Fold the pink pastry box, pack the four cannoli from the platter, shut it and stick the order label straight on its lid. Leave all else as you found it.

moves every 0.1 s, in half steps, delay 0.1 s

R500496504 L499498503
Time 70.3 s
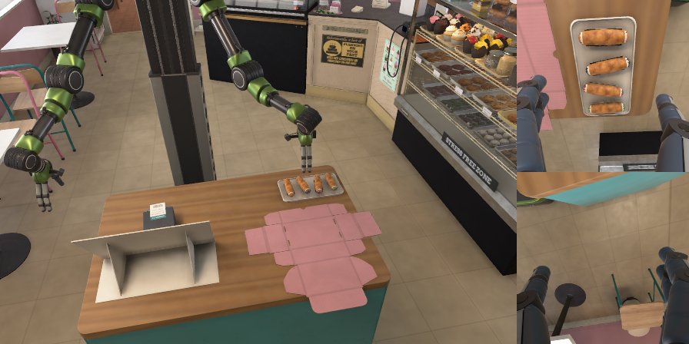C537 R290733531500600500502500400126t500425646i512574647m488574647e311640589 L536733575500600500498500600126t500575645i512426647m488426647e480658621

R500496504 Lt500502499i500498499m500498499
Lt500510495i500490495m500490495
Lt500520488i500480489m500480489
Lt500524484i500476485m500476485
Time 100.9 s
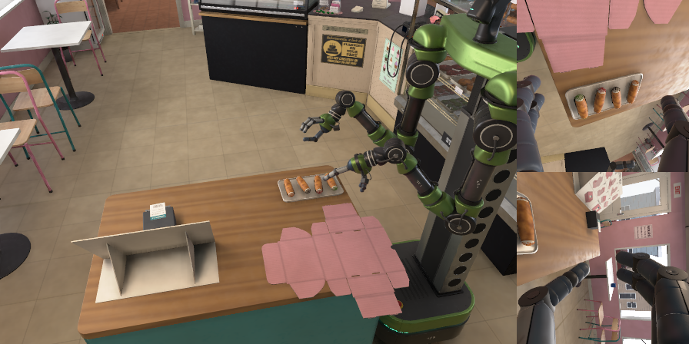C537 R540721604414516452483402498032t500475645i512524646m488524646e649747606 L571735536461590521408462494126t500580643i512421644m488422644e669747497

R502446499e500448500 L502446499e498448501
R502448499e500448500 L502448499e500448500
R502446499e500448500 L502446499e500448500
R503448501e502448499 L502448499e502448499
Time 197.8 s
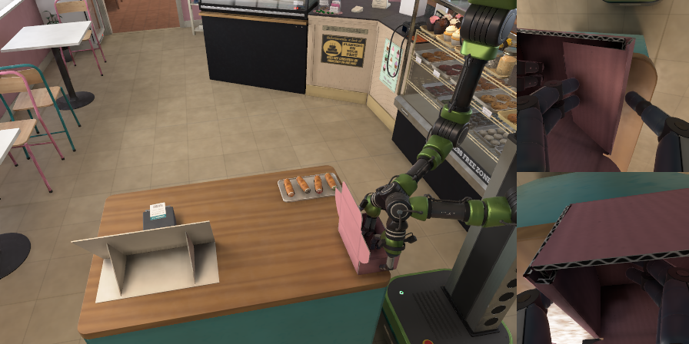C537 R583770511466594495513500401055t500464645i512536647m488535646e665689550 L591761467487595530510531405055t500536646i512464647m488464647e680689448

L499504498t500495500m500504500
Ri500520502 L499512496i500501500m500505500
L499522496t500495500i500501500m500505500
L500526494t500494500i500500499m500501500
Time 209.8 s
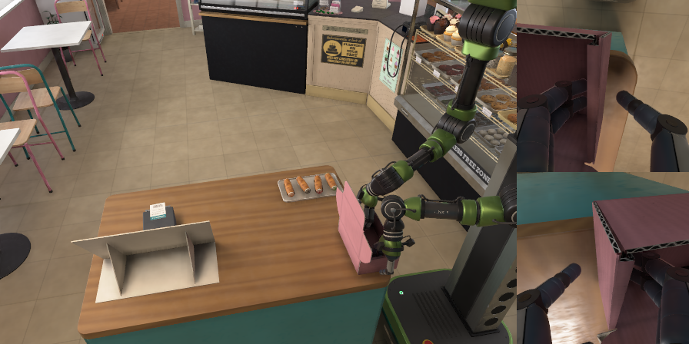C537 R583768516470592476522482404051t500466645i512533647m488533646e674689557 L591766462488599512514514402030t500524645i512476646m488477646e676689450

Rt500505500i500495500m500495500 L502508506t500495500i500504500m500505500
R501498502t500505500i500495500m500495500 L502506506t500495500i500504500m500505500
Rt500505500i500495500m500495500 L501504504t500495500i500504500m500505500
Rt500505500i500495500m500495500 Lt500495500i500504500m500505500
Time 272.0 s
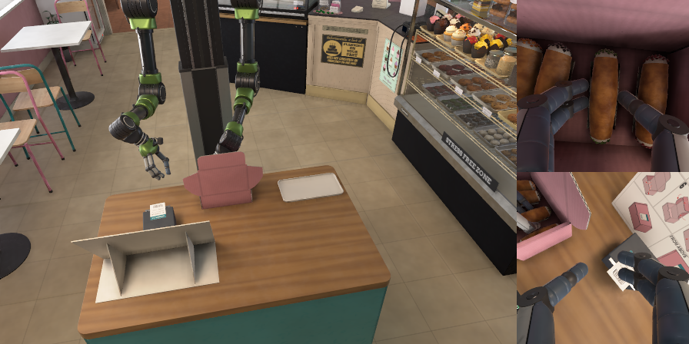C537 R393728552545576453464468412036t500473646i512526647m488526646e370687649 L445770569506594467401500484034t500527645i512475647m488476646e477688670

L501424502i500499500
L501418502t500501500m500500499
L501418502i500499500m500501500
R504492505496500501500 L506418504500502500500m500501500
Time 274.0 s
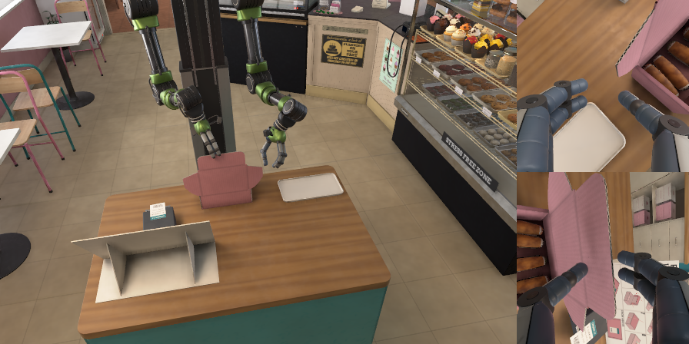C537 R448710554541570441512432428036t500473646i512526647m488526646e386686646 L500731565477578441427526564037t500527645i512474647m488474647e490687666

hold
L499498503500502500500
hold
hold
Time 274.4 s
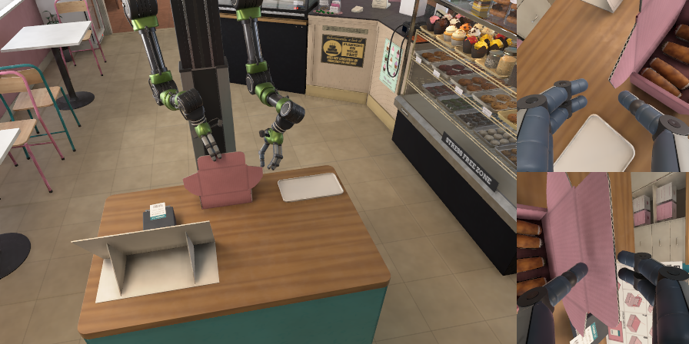C537 R448711553541570441512432428036t500473646i512526647m488526646e386685645 L497731564473576441435531569037t500527645i512474647m488474647e491686664

Rt500505500i500496500m500496500 Lt500503500i500497500m500497500
R497498503i500495500m500495500
Rt500505500i500495500 Lt500502500m500498500
Rt500505500i500495500m500495500
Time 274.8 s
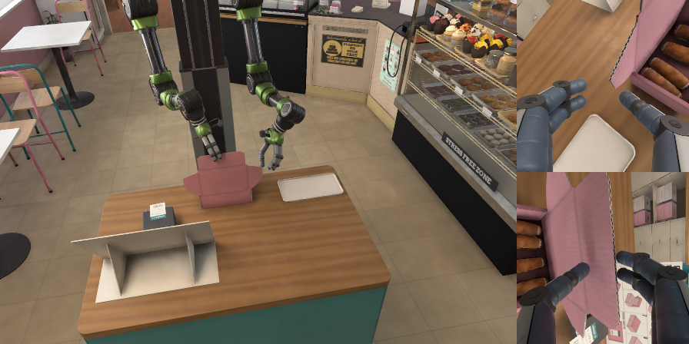C537 R448711553541570441512432428030t500476646i512523647m488523646e386685645 L497731563472576441435530570041t500529645i512472647m488472647e491686664

R497498503500502500500t500505500i500495500m500495500
Rt500505500i500495500
R499500503t500505500i500495500m500495500
Rt500505500i500495500m500495500
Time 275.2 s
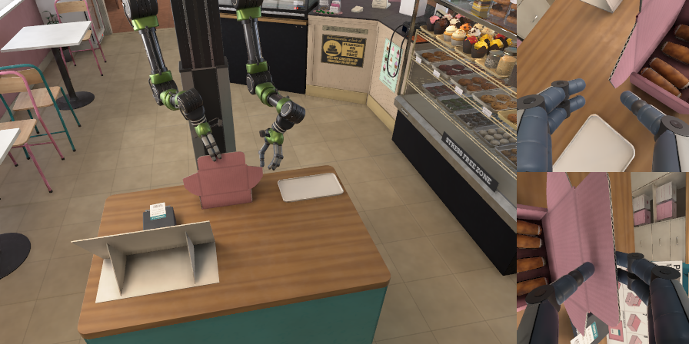C537 R448711553541570441511432428020t500481646i512518647m488518646e386685645 L497731563472576441435530570042t500530645i512471647m488471647e491686664

Rt500505500i500495500m500495500
Rt500505500i500494500m500495500
Rt500503500i500499500m500495500
R499498503497500499500t500500499m500495500
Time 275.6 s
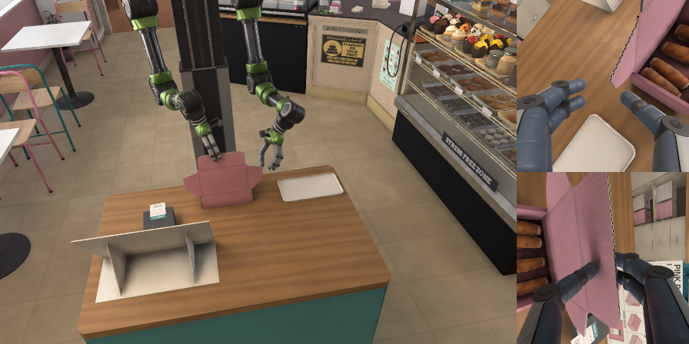C537 R448712553540570441511432428009t500487646i512513647m488512647e386685645 L497731563472576441435530570042t500530645i512471647m488471647e491686664

R498500505486500497500m500495500
R497504510473500496500i500499499m500495500
R495508519461500494500t500504499i500496498m500498499
R493510526457500493500t500510496i500490496m500495497
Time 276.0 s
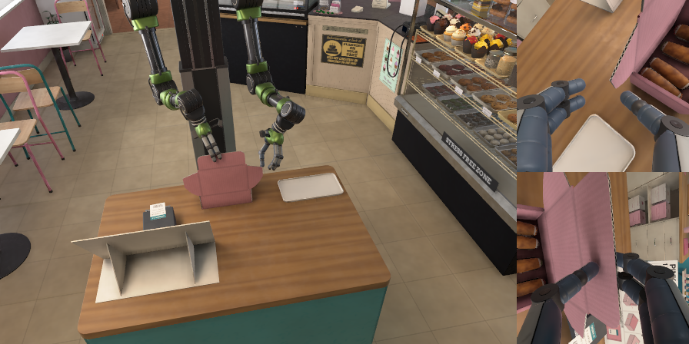C537 R448712553541565436510427432007t500487645i512514647m488508647e384687649 L497731563472576441435530570042t500530645i512471647m488471647e491686664

R493516531457500493500t500515494i500486495m500490495
R494520533457500493500t500516493i500484494m500488494
R494526533455500494500t500514494
R494532533455500494500
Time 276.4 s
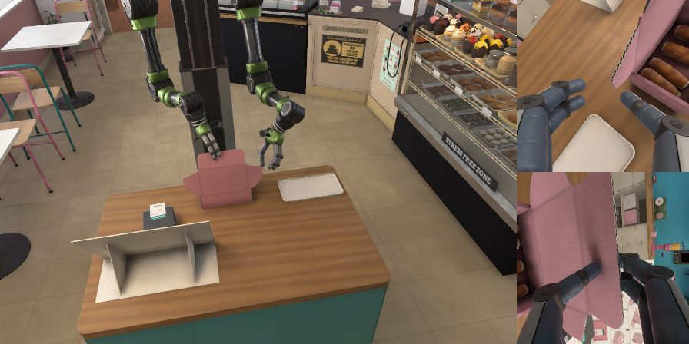C537 R447713558543546422507412452004t500490644i512514647m488508646e377689663 L497731564472576441435530570042t500530645i512471647m488471647e491686664

R493538531455500494500m500487494
R492544529457500493500t500509496i500484494
R491548527457500493500t500507497i500484493m500486493
R492552524457500493500
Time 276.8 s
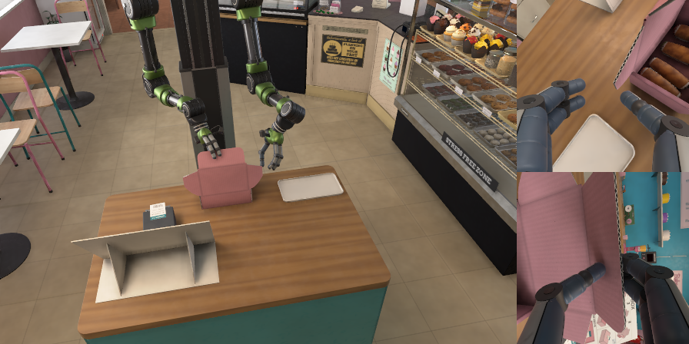C537 R447717562544522413503403477000t500495642i512513647m488508646e368689674 L497731564472576441435530570042t500530645i512471647m488471647e491686664

R492554518457500493500t500505498m500485492
R494554513459500495500
R496560506473498496500i500489496m500485493
R498562501
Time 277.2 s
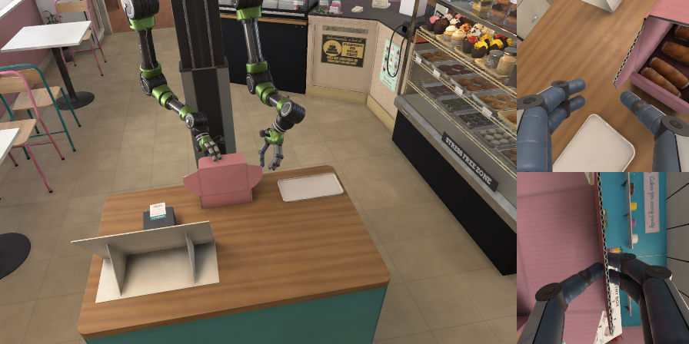C537 R446725565544497410500400503000t500494643i512509645m488508646e364689678 L497731564472576441435530570042t500530645i512471647m488471647e491686664

R497548497t500509496i500492497m500484493
R497530499i500494497m500486494
hold
hold
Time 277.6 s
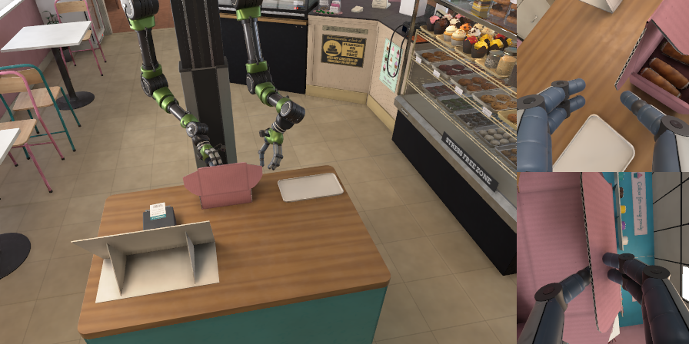C537 R446731565545490411498401511002t500492644i512509646m488513647e366689676 L497730564472576441435530570042t500530645i512471647m488471647e491686664

hold
hold
R500500500500500500500
hold
Rt500508496i500491497m500477490
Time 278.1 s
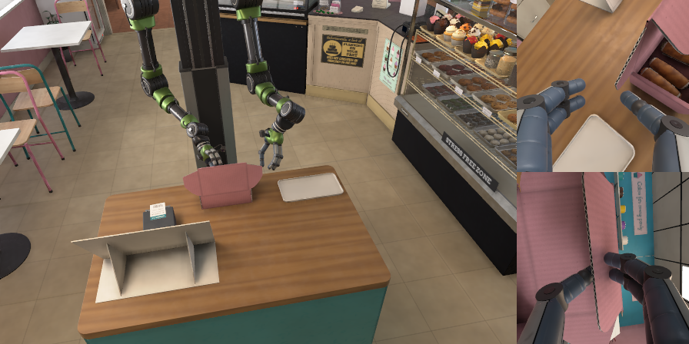C537 R446731565545490411498401511002t500493644i512510646m488514647e366689676 L497731564472576441435530570042t500530645i512471647m488471647e491686664

hold
hold
R499506503
R501500502500500500500
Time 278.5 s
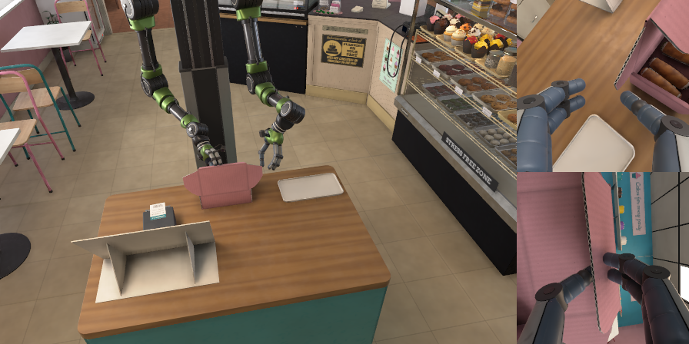C537 R446730565545488412498401512001t500492644i512508646m488512647e366689676 L497731563472576441435530570042t500530645i512471647m488471647e491686664

hold
R500500500
Ri500494497
hold
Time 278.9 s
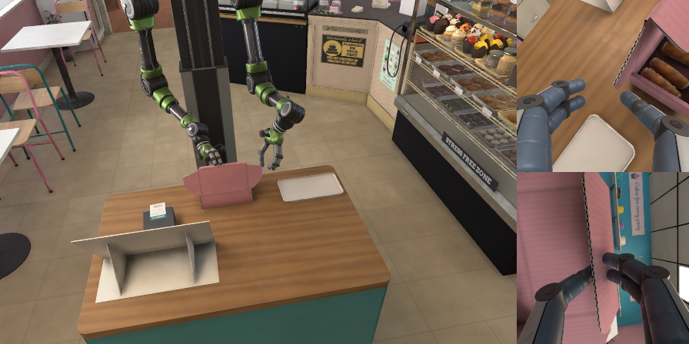C537 R446730565545488412498401512000t500492644i512508646m488510646e366689676 L497731563472576441435530570042t500530645i512471647m488471647e491686664

hold
Rt500507496i500495498m500484492
Rt500503499i500498500m500494498
Rt500499500i500501500m500501500
Rt500498500i500502500m500502500
Rt500497500i500503500m500502500
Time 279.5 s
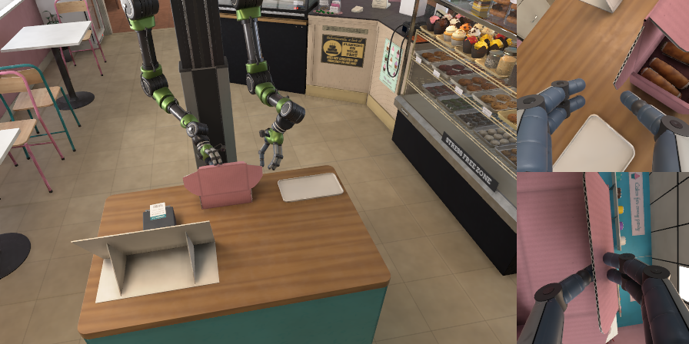C537 R446730565545488412498401512002t500491644i512509646m488512647e366689676 L497731563472576441435530570042t500530645i512471647m488471647e491686664

Rt500495500i500503499m500503499
Rt500488501i500511500m500509499
Rt500485501i500516500m500513499
Ri500515500m500513499
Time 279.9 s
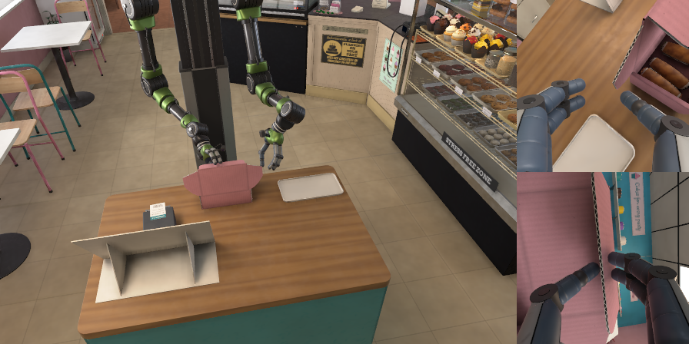C537 R447730565545488412497401512015t500485644i512516646m488518647e366689676 L497731563472576441435530570042t500530645i512471647m488471647e491686664

Ri500511499m500509499
R496500506t500497500
R476504537505500502500
R451508573507500502500i500499500m500498500
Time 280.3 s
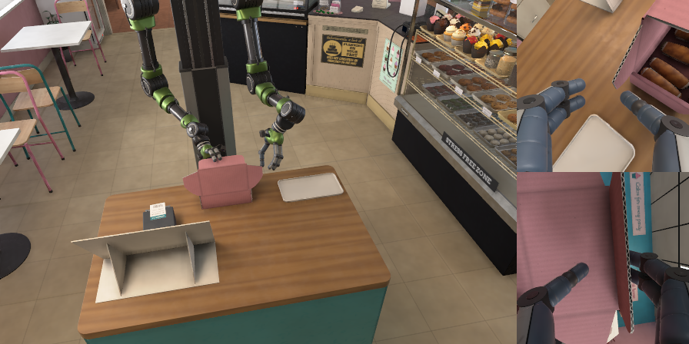C537 R446730565545488412498401512042t500474645i512533646m488532646e366689676 L497731563472576441435530570042t500530645i512471647m488471647e491686664

R432504578514502499500i500497500m500497500
R425496562519504495500i500495500m500495500
R427492533527504492500i500495501m500494500
R430492515531504490500i500495501
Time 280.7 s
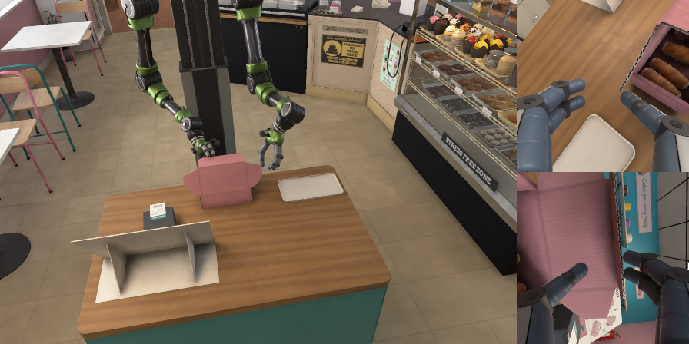C537 R437731576544495410498400504041t500473645i512531646m488531646e357687686 L497731564472576441435530570042t500530645i512471647m488471647e491686664

R431492499535504491500
R425492491539506489500
R417492479544506487500
R410492467548506485500
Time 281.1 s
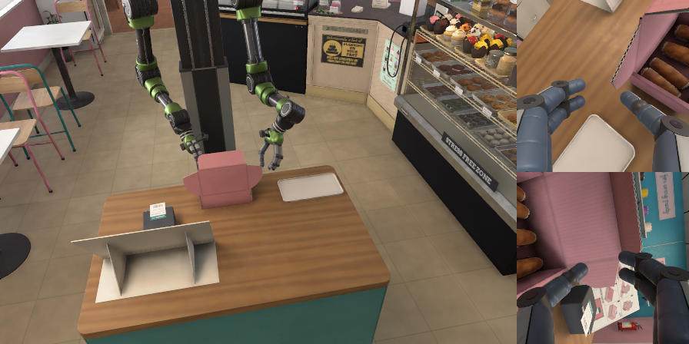C537 R424731576542512410492402483037t500473645i512527647m488527646e356684695 L497731563472576441435530570042t500530645i512471647m488471647e491686664

R411494453554506483500
R415494441557506482500
R426496426561508480500
R437498417565508481500
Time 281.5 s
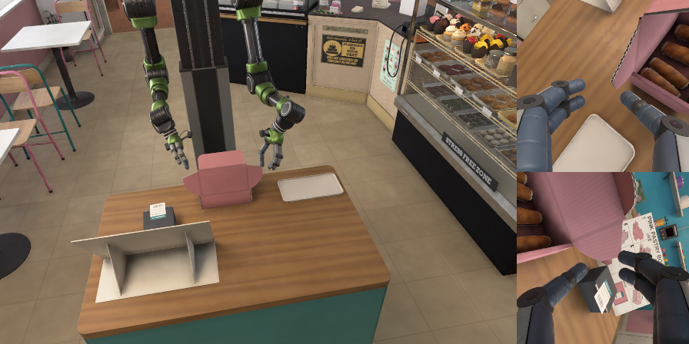C537 R409730570541535416482413455037t500473645i512526647m488527646e368686693 L497731564472576441435530570042t500530645i512471647m488471647e491686664

R457498414570510481500
R479496418572510480500
R509496430566508483500
R536496445557506486500
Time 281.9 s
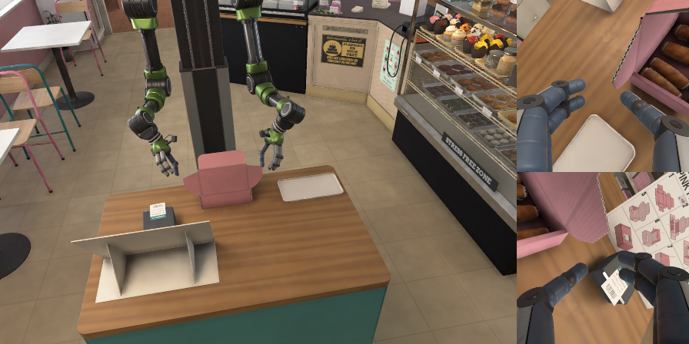C537 R401731556543560433469440426037t500473645i512526647m488526646e372689667 L497731563472576441435530570042t500530645i512471647m488471647e491686664

R539496468538504492500
R525496486520502496500
hold
hold
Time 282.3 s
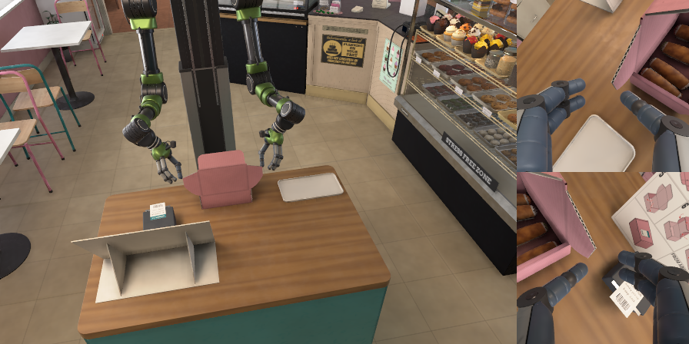C537 R406731548546573449464463414037t500473645i512526647m488527646e373687649 L497731563472576441435530570042t500530645i512471647m488471647e491686664

hold
hold
hold
hold
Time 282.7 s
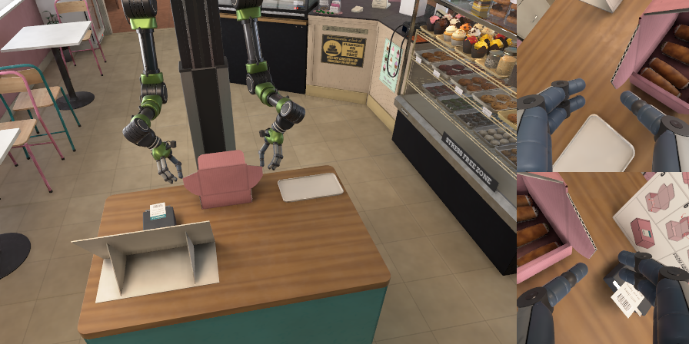C537 R406731549546573450464464414037t500473645i512526647m488527646e373687648 L497731564472576441435530570042t500530645i512471647m488471647e491686664

R498500501
hold
hold
hold
R519506503502502499500t500503501i500496500m500498501 L481506497497500499500t500497500i500504500m500504500
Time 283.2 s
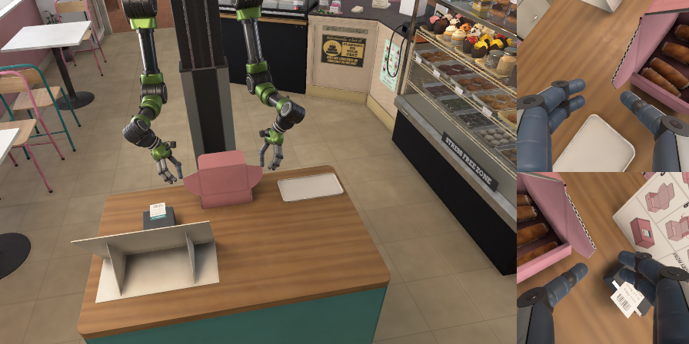C537 R406731548546573450464464414037t500473645i512526647m488527646e373687648 L497731563472576441435530570042t500530645i512471647m488471647e491686664

R540514504t500504501i500495500m500496501 L463514493t500495500i500505500m500505500
R555518504504500500500t500505500i500495500m500496500 L447520491496500500500t500495500i500505500m500505500
R555518504t500506500i500495500m500494500 L447520491t500495500i500505500m500505500
R538512504t500506500i500495500m500494500 L461512494t500495500i500505500m500505500
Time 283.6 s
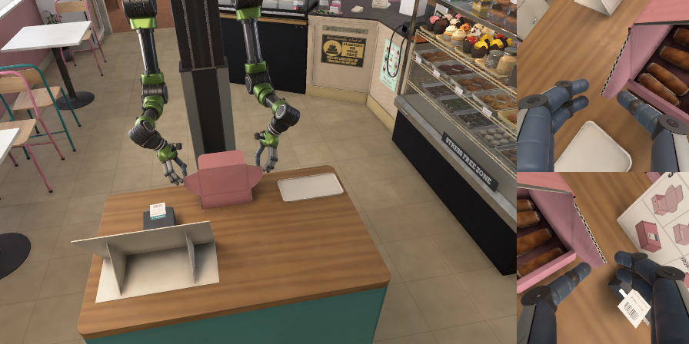C537 R413733549545574451463465414028t500477646i512522647m488523647e374687647 L491733562473575440435532569033t500525645i512476647m488476647e489687665

R519506503502500499500t500506500i500495500m500495500 Lt500495500i500505500m500505500
Rt500506500i500495500m500494500 L494500502t500495500i500505500m500505500
Rt500506500i500495500m500494500 Lt500495500i500505500m500505500
Rt500506500i500495500m500494500 Lt500495500i500505500m500505500
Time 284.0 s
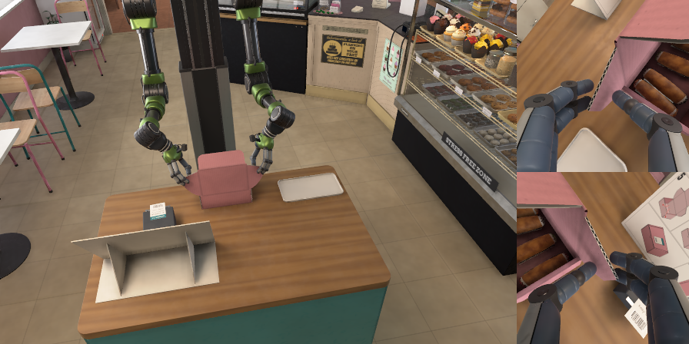C537 R416735549545575452463466413015t500485646i512516647m488516647e375687647 L488734561473575440435532569021t500519645i512481647m488482647e488687665

Rt500506500i500494500m500494500 Lt500495500i500505500m500505500
Rt500506500i500494500m500494500 Lt500495500i500505500m500505500
Rt500501499i500494499m500499499 Lt500495500i500505500m500505500
Ri500494500 Lt500495500i500505500m500506500
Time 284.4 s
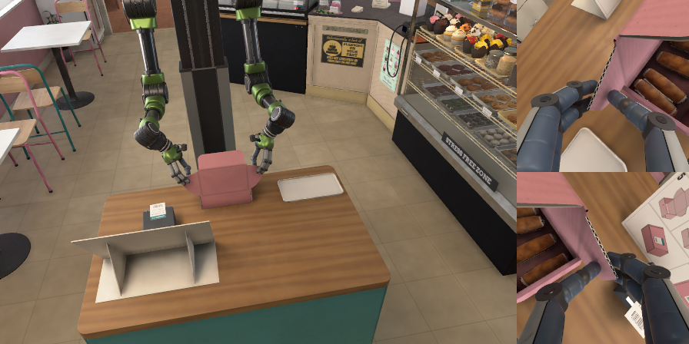C537 R416735549546575452463466413005t500489647i512510647m488513648e375687647 L488734561473575439435532569009t500513645i512487647m488487647e488687665

Rt500507498i500497499m500493498 Lt500495500i500506500m500506500
Rt500514494i500494496m500488496 Lt500500499i500506500m500501499
R500498504500502500500t500520491i500489494m500483494 L497498503t500499500i500501500m500503499
R500498517502514493500t500521489i500487493m500482492 L493500516500488506500t500492496i500504497m500508496
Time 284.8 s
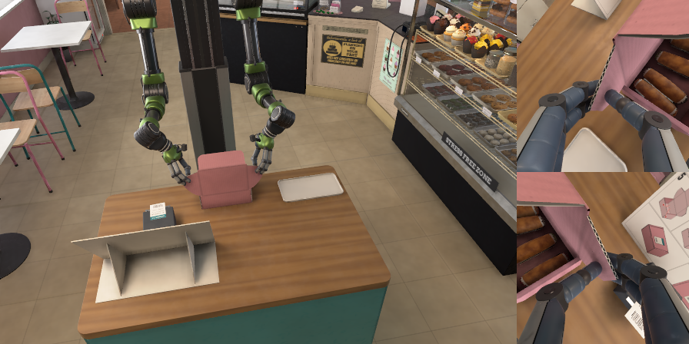C537 R416735549546575452463466413001t500491646i512507646m488512647e375687647 L488734561473575439435532569003t500511646i512493647m488489647e488687665

R499500530505528485500t500519490 L488500529499476513500t500484493i500509495m500513495
R501500540505536481500 L484502536499464520500t500481490i500513493m500517492
R504500543506538478500 L480500536499462524500
R510502541506538478500i500487494 L478502532499462524500t500484492
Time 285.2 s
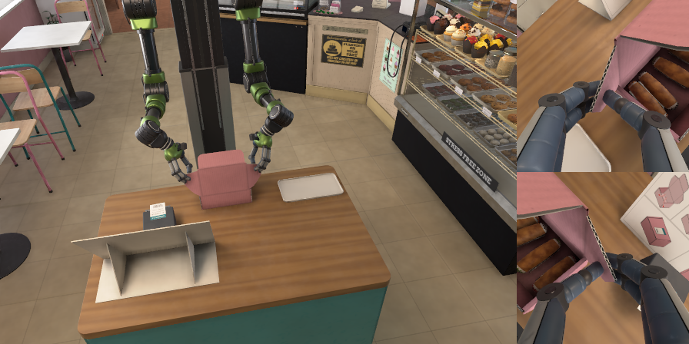C537 R416735552544573448451471418000t500493645i512506646m488511647e374688653 L486735564475573437426528561000t500508644i512494646m488490647e486688672

R516504535508540476500 L476502527499464526500
R519504531507540474500 L474504521499464526500
R522504528506538472500t500517491i500486493m500485494 L471504518498464527500m500515494
R524504527508536471500 L468504517498464527500
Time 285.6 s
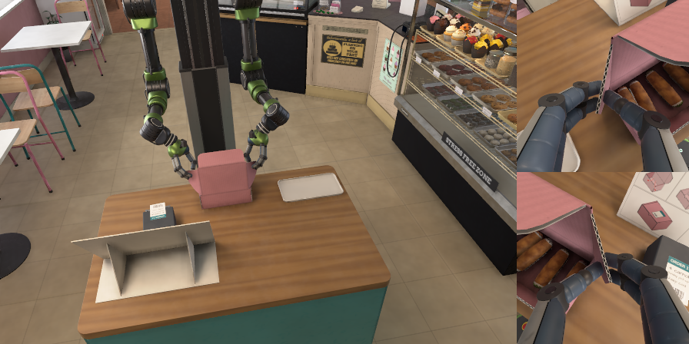C537 R418735558540570441430482431000t500493645i512507646m488509646e373689665 L483735569480570432411516543000t500508644i512494646m488492646e483689682

R525502526507536469500m500488495 L468502517497466529500
R527502524507536469500 L468502512497468529500i500514494m500512496
R527502519507534469500 L469502508497468531500
R529502514506532467500 L469502504497468531500
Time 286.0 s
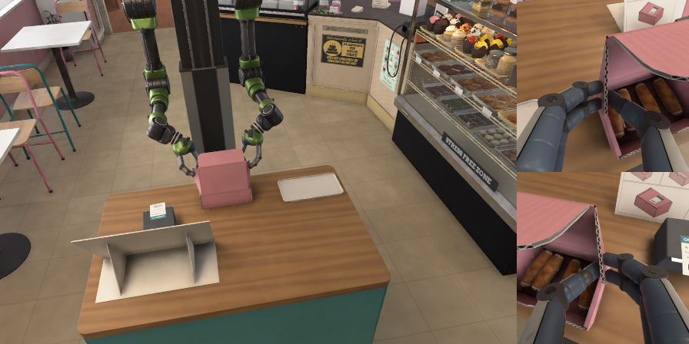C537 R422736562538567436415499448000t500493645i512507646m488508645e371689674 L478736571484566427403501523000t500508645i512493646m488494645e480689691

R529502512506530467500i500485493m500490497 L471502503497472531500t500483491i500514493m500509496
R521502509504520477500 L477502502496482523500
hold
R505500502
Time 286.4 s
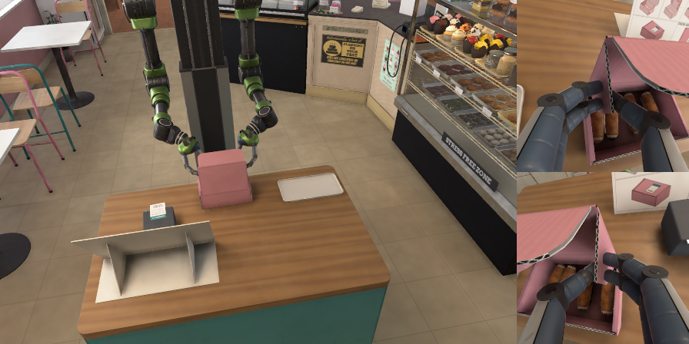C537 R426737564537563432408517466000t500492645i512507646m488507645e370689679 L474736572485563424402483505000t500509645i512492646m488494645e479689696

hold
hold
R501510514486498497500t500519490i500484492m500492497 L493512514486502497500
R498524529471498497500 L489524528472500494500
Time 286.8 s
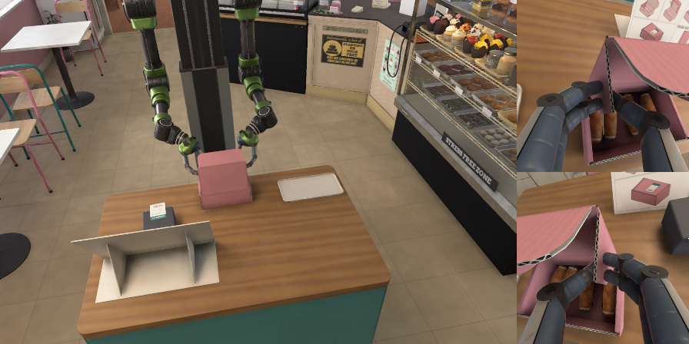C537 R427737564537562431408518466000t500492645i512507646m488507645e370689679 L473736572485562423402482504000t500509645i512492646m488494645e479689696

R496536540461496494500 L488536539462500491500
R495540541457496495500 L488540541460500490500t500482490m500508497
R492544535456496498500 L491544536459502488500
R492548529457494500500 L495548530458502486500
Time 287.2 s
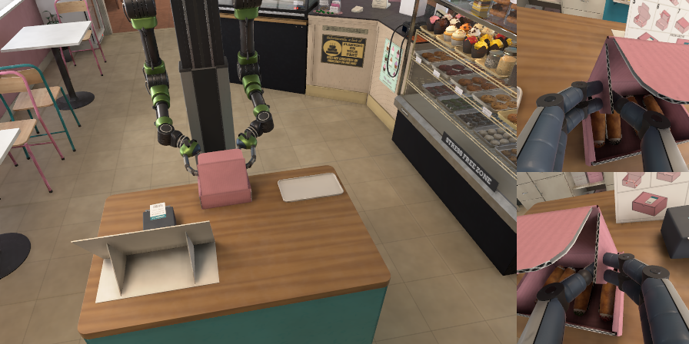C537 R426742570539545420408513462000t500492645i512507645m488507645e368688685 L472741577489545411401488506000t500509645i512492645m488494645e477688703

R491550525458494502500 L497552525460504486500
R490548519460494503500 L497550520464504484500
R492534512471496503500 L499536513474504489500
hold
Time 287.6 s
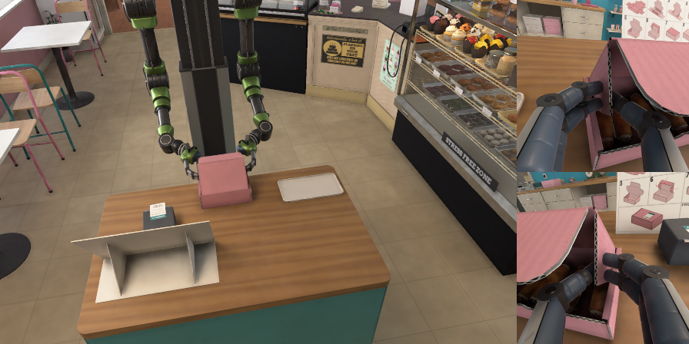C537 R424749573541525412409503458000t500492645i512507644m488507646e369688685 L472749581491524403400498509000t500509645i512493645m488494645e477688704

R501506502
hold
hold
L500500500500500500500
hold
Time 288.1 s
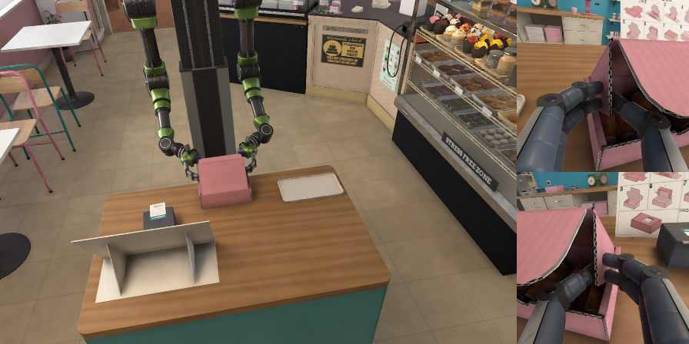C537 R423750574542521412409500457000t500492645i512507644m488507646e369688684 L472750582491521403400499509000t500508645i512493644m488494645e477688702

hold
Lt500482490i500512496
L500500500500500500500
hold
hold
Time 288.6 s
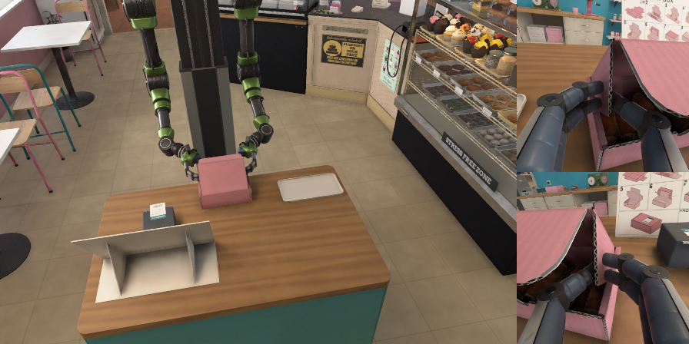C537 R423750574542521412410500457000t500492645i512507644m488507646e369688684 L473750582492520402400499508000t500508645i512494645m488493646e477688702

hold
L500500500500500500500
hold
Rt500520489i500486494m500493497
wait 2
Lt500489495i500507498m500505499
Lt500499500i500501500m500501500
Lt500501500i500499500m500499500
L500500500t500502500i500497500m500497500
Lt500503499i500496500m500496500
Lt500507499i500492500m500492500
Lt500507500i500492501m500492500
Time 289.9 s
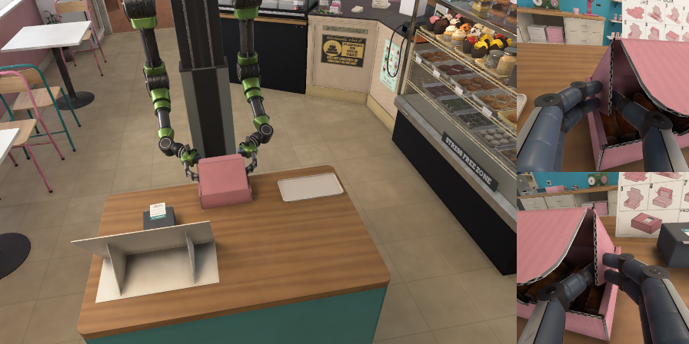C537 R424750574542521412410500457000t500492645i512507644m488507646e369688684 L473750582492520402400499508004t500511645i512491645m488491646e477688702

hold
Lt500503501
Li500498501m500498501
hold
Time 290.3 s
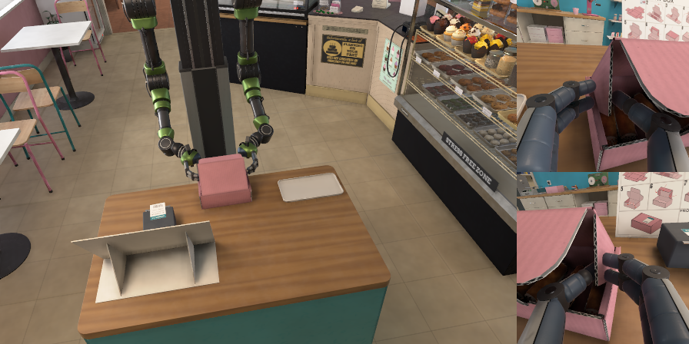C537 R424750574542521412410500457000t500492645i512507644m488507646e369688684 L473750582492520402400499508020t500519646i512483646m488482647e477688702

hold
L499498509504502499500
L496496523513504495500
L498492537520504492500
L499488548525502492500
L516484545529490493500
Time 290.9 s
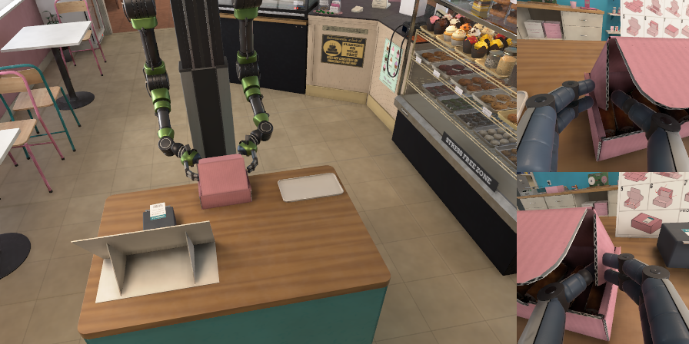C537 R424750574542521412410500457000t500492645i512507644m488507646e369688684 L472750585491526404401501510020t500519646i512482647m488482647e476687706

L541480533535470495500
L563472518541454495500
L575460505546446497500
L567442484552454501500
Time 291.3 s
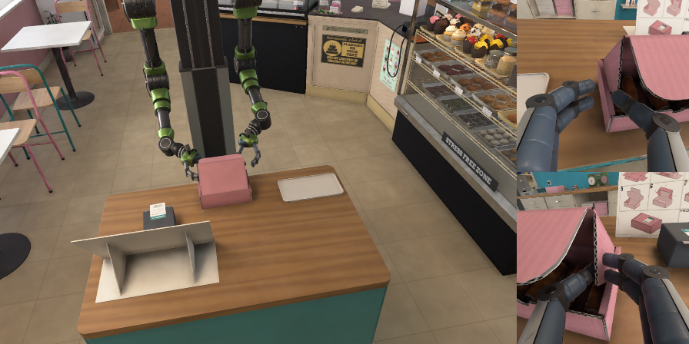C537 R424750574542521412410500457000t500492645i512507644m488507646e369688684 L478747591504545411400504498020t500519646i512482647m488482647e473684716

L548422459558470511500
L520410436560490521500
L490414425560510532500
L459430417552522540500
